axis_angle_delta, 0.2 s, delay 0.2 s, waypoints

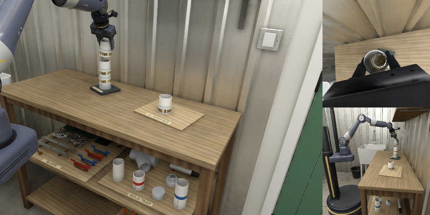R 735 -144 242, 52 2 -86, -19 -97 -13, 55. Base. Camera -478 -554 490, 91 8 -42, 12 -99 7

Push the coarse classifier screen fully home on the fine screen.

position: 0.0 0.0 -0.4; gripper: 4.5
base: 0.0 0.0 0.0
